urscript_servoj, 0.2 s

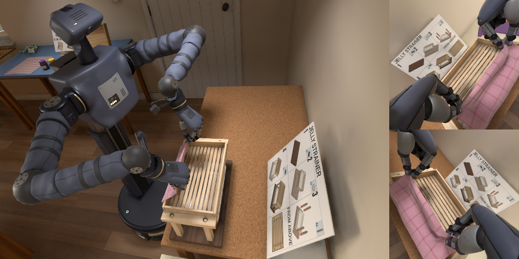R joints 87 53 -79 91 97 -71 -5, 564 -228 262, -19 -2 -98, 70 69 -16, 0, tips 16 34 126, 24 49 125, 6 48 126, -10 43 56, -22 42 51. L joints 104 16 -99 102 76 -74 87, 505 -41 264, -18 -8 -98, -98 7 18, 0, tips 16 -39 125, 24 -50 126, 7 -49 126, -10 -43 56, -22 -42 51. Torso joints 733. Base. Camera 927 -534 917, -45 57 -68, 86 48 -16
servoj([1.5109, 0.9302, -1.3807, 1.5925, 1.6978, -1.2375, -0.0908]) # right
rq_move(255) # right
set_thumb([0.016, 0.034, 0.126]) # right
set_index([0.024, 0.049, 0.125]) # right
set_middle([0.006, 0.048, 0.126]) # right
set_ring([-0.010, 0.043, 0.056]) # right
set_little([-0.022, 0.042, 0.051]) # right
servoj([1.8199, 0.2876, -1.7334, 1.7743, 1.3259, -1.2934, 1.5108]) # left
rq_move(255) # left
set_thumb([0.016, -0.039, 0.125]) # left
set_index([0.024, -0.050, 0.126]) # left
set_middle([0.007, -0.049, 0.126]) # left
set_ring([-0.010, -0.043, 0.056]) # left
set_little([-0.022, -0.042, 0.051]) # left
set_torso([0.733])
set_base([0.000, 0.000, 0.0000])

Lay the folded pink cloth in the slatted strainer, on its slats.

servoj([1.4862, 0.8134, -1.3990, 1.4191, 1.7014, -1.2666, -0.1461]) # right
set_thumb([0.016, 0.052, 0.120]) # right
set_index([0.022, 0.042, 0.123]) # right
set_middle([0.005, 0.041, 0.123]) # right
set_ring([-0.010, 0.042, 0.056]) # right
set_little([-0.021, 0.041, 0.051]) # right
servoj([1.7471, 0.3015, -1.7370, 1.6554, 1.3585, -1.2386, 1.3864]) # left
set_thumb([0.016, -0.053, 0.121]) # left
set_index([0.022, -0.043, 0.123]) # left
set_middle([0.006, -0.042, 0.122]) # left
set_little([-0.021, -0.041, 0.051]) # left
set_base([0.000, 0.000, -0.0003])
